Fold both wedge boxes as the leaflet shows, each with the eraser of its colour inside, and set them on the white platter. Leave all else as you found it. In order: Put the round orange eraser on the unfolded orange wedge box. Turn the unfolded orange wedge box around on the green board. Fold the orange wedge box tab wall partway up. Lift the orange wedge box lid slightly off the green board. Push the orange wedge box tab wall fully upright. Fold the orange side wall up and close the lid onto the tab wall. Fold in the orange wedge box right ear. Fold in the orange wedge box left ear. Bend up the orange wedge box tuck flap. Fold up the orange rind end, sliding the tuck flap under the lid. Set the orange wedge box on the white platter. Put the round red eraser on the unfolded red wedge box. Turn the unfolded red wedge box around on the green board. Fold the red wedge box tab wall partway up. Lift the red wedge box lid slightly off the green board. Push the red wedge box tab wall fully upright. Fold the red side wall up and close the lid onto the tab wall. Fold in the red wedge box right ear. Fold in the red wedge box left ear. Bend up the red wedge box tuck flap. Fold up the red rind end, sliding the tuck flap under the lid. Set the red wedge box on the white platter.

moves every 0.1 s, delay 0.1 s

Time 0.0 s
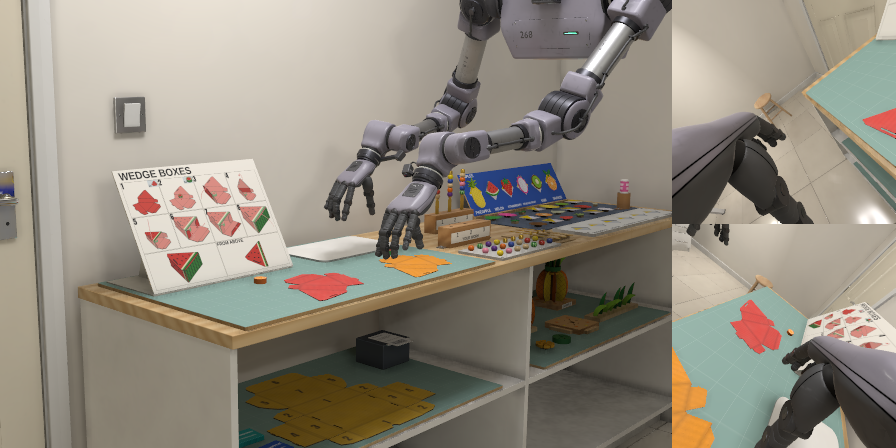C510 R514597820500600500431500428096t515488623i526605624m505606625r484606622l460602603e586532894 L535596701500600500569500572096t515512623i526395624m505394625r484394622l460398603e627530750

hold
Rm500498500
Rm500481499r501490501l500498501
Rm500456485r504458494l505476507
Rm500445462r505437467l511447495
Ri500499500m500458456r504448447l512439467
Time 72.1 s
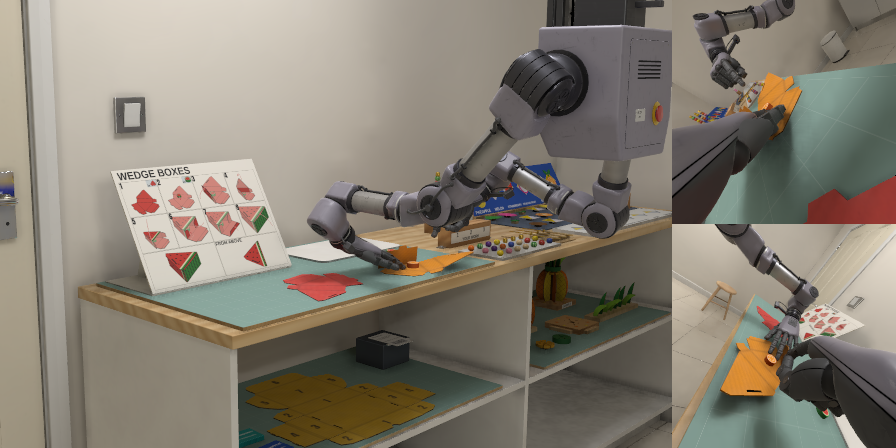C510 R578613823475596487415472455000t533578594i526610622m505540564r489537559l473536554e670593792 L520635788503597523416515447029t556396574i530357597m505347602r480355598l456378585e559575720

R553508496498501503500 L500509497i498512511m500506507r500499500
R550512496498501503500
R543517497498502502500 Lm500506507r500502502
R527526497498503502500 Li498513512r501504504
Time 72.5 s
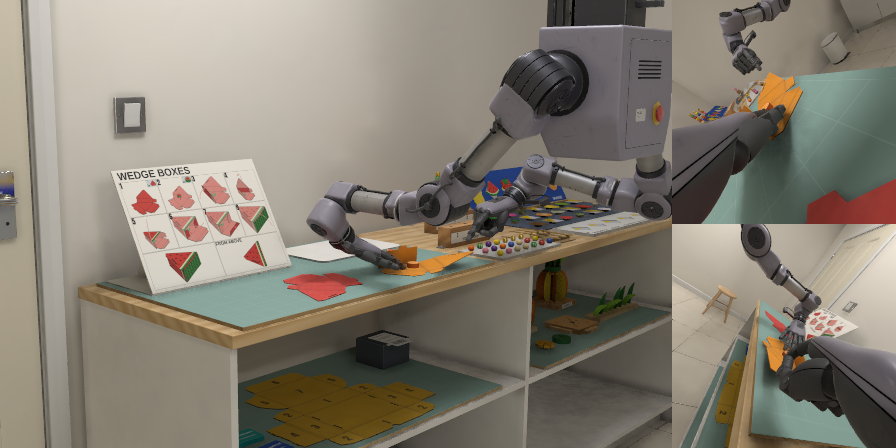C510 R602618821470594485416467457000t533578594i526610622m505540564r489537559l473536554e707577801 L520636788504597522417515447029t556396574i530357597m505347602r480355598l456378585e558574720

R509532497499503502500 Lm500506506r500500499
R491526495498502504500 Lm500505506r500497496
R482513495497501506500 Lr500495493
R481502497497500507500 Lm500505505r500496493
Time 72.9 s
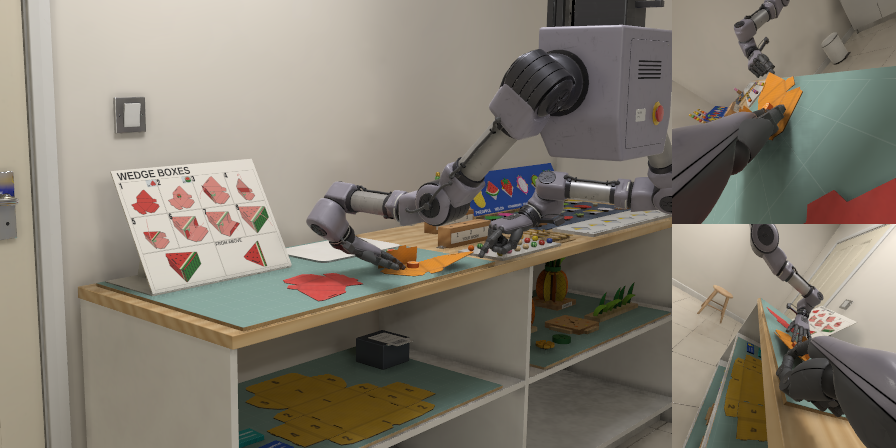C510 R605628820466593484416463461000t533578594i526610622m505540564r489537559l473536554e707580796 L520636788504597522417515447030t556396574i530357597m505346602r480359602l456378585e558574720

R485495497497500508500 Lm500509509r500496493
R488487497497500507500 Lm500509508
R488481497497500507500i500501499 L500509497496500504500m500505505r500498496
R486478497497500507500 Lm500505505r500496494
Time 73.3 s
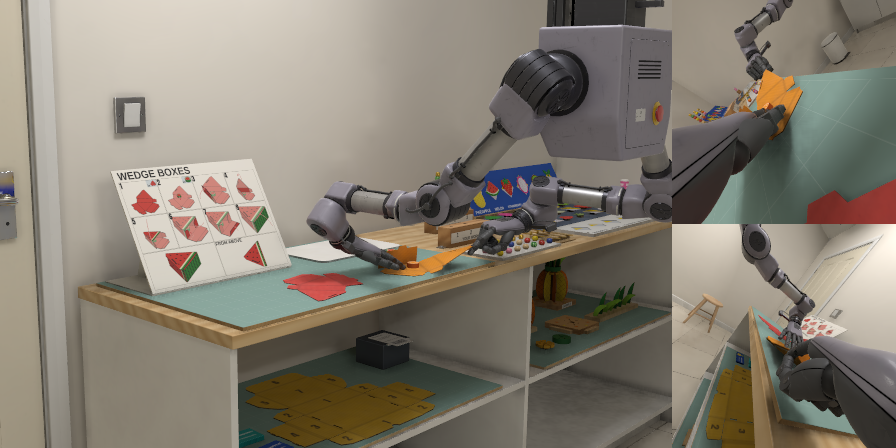C510 R598626819457588480420453463000t533578594i526609622m505540564r489537559l473536554e702583794 L521636788504597522417515447029t556396574i530357597m505347602r480355596l456378585e558574720

R485478497497500507500 Lr500499500
R482479496496500507500 Lr500501502
R479482495496500507500
R477485494497500506500 Lr500502503
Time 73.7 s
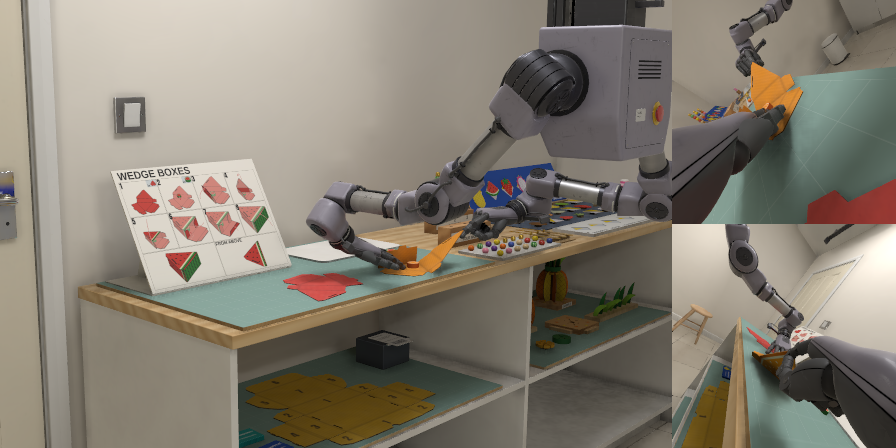C510 R590617818448582476425443466000t533578594i526610621m505540564r489537559l473536554e700583796 L521636788504598522417515447029t556396574i530357597m505347602r480353594l456378585e558574720

R474486494498500505500 Lm500506506
R473488494499500504500 Lr500501502
R472490495499500502500 Li498513513r500499500
R472492495499500501500 Lm500506507r500500501
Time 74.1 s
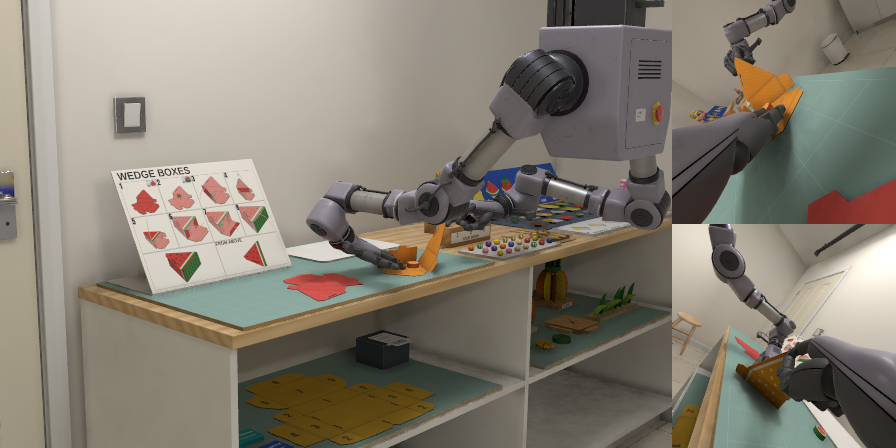C510 R580610815442577473430437467000t533578594i526610621m505540564r489537559l473536554e690588793 L521636788504598521417515447029t556396574i530357597m505347602r480355596l456378585e558574720

R471494495 Lr500501502
R470498494i500500501 Lr500502502
R471502494 Li498513512
R472507495 Lr500502501
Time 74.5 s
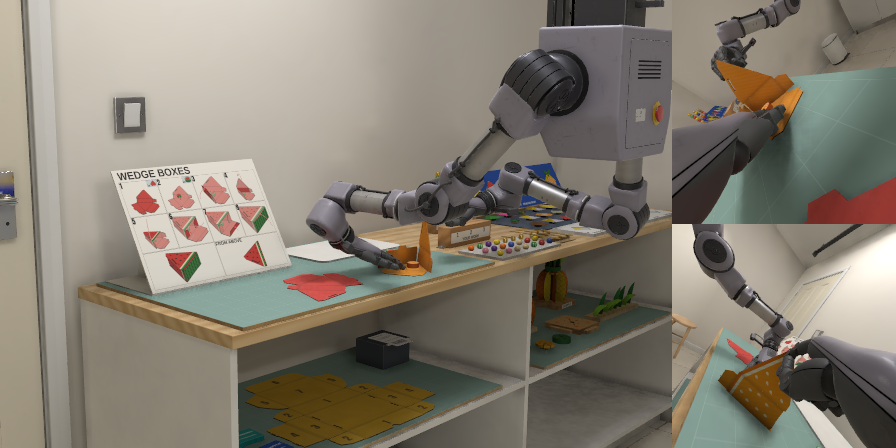C510 R567608813442576473431436468000t533578594i526610621m505540564r489537559l473536554e675594788 L520636788504598521417515447030t556396574i530357597m505346602r480355598l456378585e558574720

R474510496501500498500 Lr500500499
R478510496503500495500 L500509497496500504500
R483509496504500491500i500499500 L500509496495500503500r500501500
R489508497506501487500 L500509496494499503500i498513513r500501501
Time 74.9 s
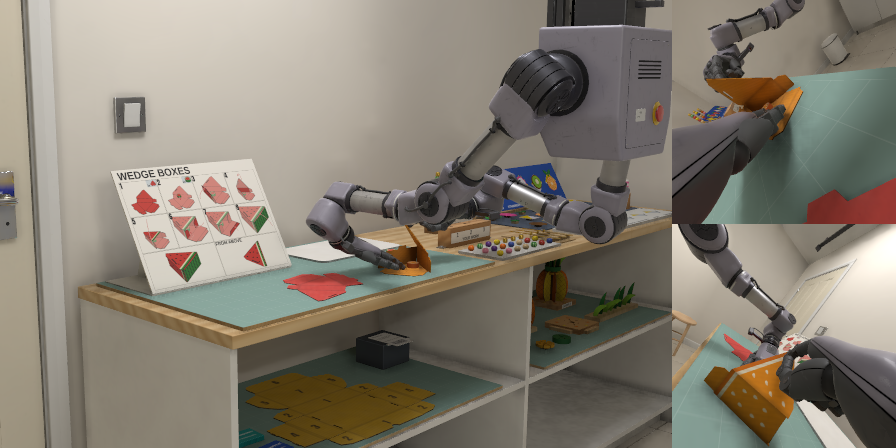C510 R556611812444579474429438467000t533578594i526610622m505540564r489537559l473536554e660595783 L520636788505598521417516447030t556396574i530357597m505346602r480357598l456378585e557573720

R494506498507501485500 L500508496494499503500
R498504499507500485500i500501499 Lr500499500
R500504499505500487500 Li498512512m500507507r500500501
R500505499504500490500 Li498513512
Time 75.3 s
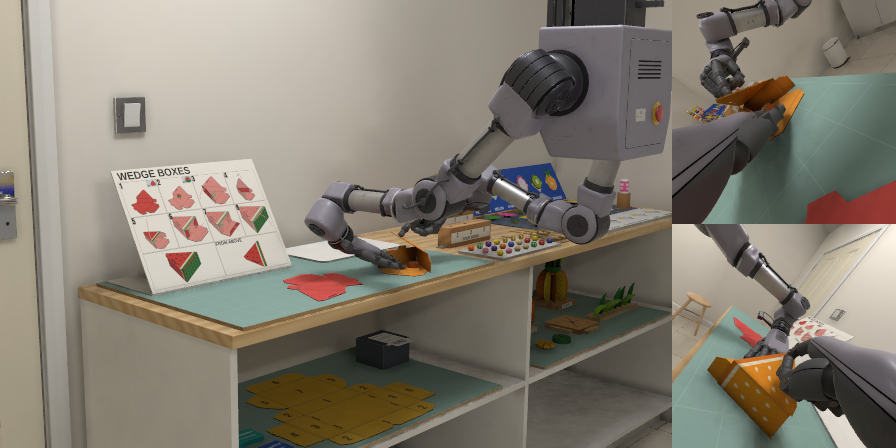C510 R553614811460590482418456462000t533578594i526610621m505540564r489537559l473536554e649595777 L521636787507598518417516446030t556396574i530357597m505346601r480357599l456378585e556572721

R499507498503500493500i500499500 Lr500499499
R499507499503500495500 L500509497r500498498
R499506499502500496500i500498501 Li498512511
R499506499501500497500 Lr500498498
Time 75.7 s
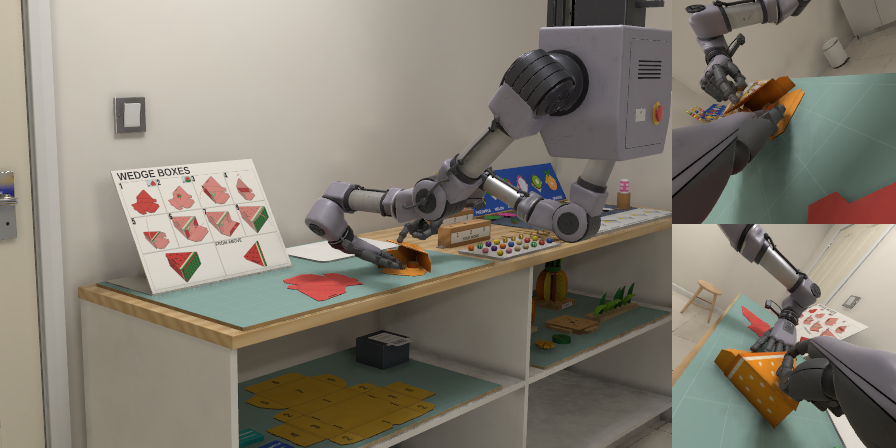C510 R553617811470594486414467461000t533578594i527611620m505540564r489537559l473536554e643594775 L521636787507598518417516446029t556396574i530357598m505347602r480356598l456378585e556572721

R499506499501500498500i500498501
R500506499501500498500 Li498512511
Ri500496502 Lm500507507r500499499
Lr500501500
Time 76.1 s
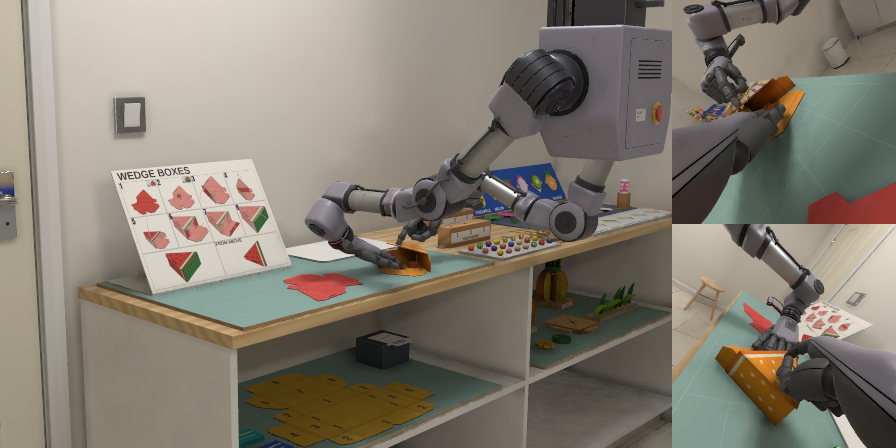C510 R553618812472595487414469460000t533578594i527613620m505540564r489537559l473536554e642594774 L521636788507598518417516446029t556396574i530357598m505347602r480354596l456378585e556572721

R500505498i499495502 Li498511510r500501501
Ri499494502 Lm500507508
R500502497500501499500i499493503
R500500497500500500500 Lm500507508
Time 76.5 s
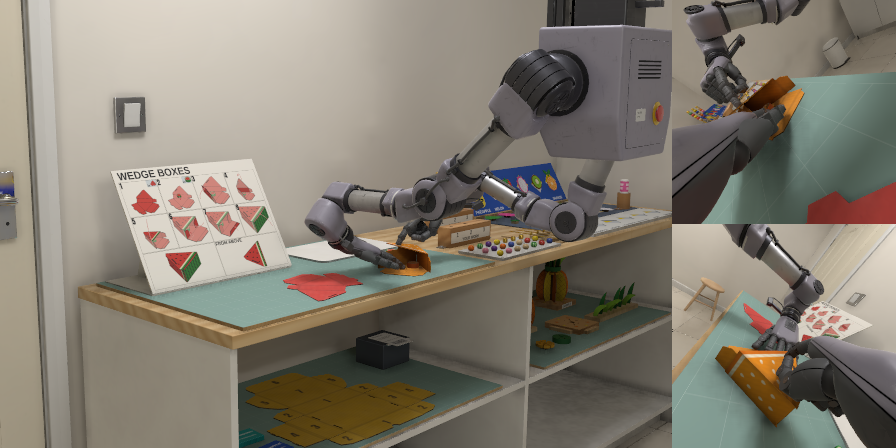C510 R553617812472595487414469460000t533578594i527612620m505540564r489537559l473536554e642594774 L521636788507598518417516446029t556396574i530357597m505346602r480355597l456378585e556572721

R500498497500500500500 L500508496495500504500
R500496498500500500500i500495502 L500508496494500503500
L500508496494500502500r500501501
R501500498500500500500i500497501 L500508496494500502500
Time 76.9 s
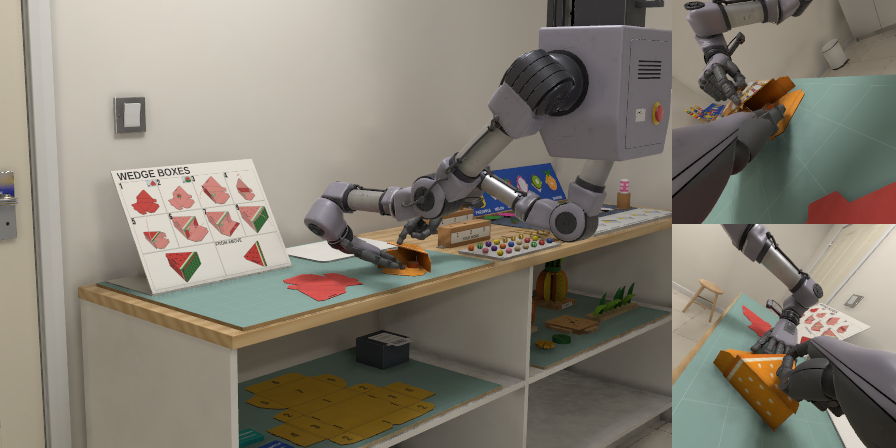C510 R553616811471595486414468460000t533578594i526607623m505540564r489537559l473536554e642594774 L521636787508598516417516446029t556396574i530357597m505346601r480355597l456378585e556571722

R500503498 Li498511511
R499505498i500500499
R499506499500500499500i500501499
R499505499501500498500i500500499 Li498510510
